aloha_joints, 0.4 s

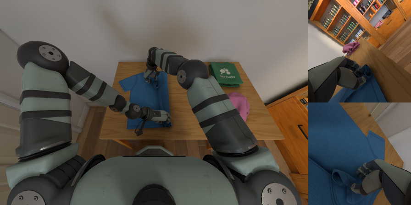R joints 106 -17 20 43 11 -56 -74, 595 10 24, 0 -44 -90, 9 89 -44, 26, tips 12 20 104, 18 59 106, 3 58 105, -11 59 102. L joints 117 15 33 133 -18 17 -87, 306 -53 23, 1 -28 -96, -11 95 -28, 8, tips 13 -33 102, 18 -53 104, 3 -54 104, -10 -54 102. Torso joints 647. Base. Head 0 60. Camera 121 1 563, 50 0 -87, 0 -100 0
[2.039, 0.269, 0.573, 2.325, -0.316, 0.301, -1.512, 0.10, 0.013, -0.033, 0.102, 0.018, -0.053, 0.104, 0.003, -0.054, 0.104, -0.010, -0.054, 0.102, 1.857, -0.298, 0.357, 0.743, 0.192, -0.978, -1.295, 0.32, 0.012, 0.020, 0.104, 0.018, 0.059, 0.106, 0.003, 0.058, 0.105, -0.011, 0.059, 0.102, 0.647, 0.000, 0.000, 0.000, 0.001, 1.049]

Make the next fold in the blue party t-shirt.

[2.171, 0.186, 0.587, 2.344, -0.178, 0.282, -1.332, 0.13, 0.013, -0.031, 0.103, 0.018, -0.054, 0.105, 0.003, -0.054, 0.104, -0.010, -0.051, 0.102, 1.863, -0.215, 0.480, 0.828, 0.141, -0.854, -1.266, 0.32, 0.012, 0.020, 0.104, 0.018, 0.059, 0.106, 0.003, 0.059, 0.105, -0.011, 0.059, 0.102, 0.647, 0.000, 0.000, 0.000, 0.001, 1.049]
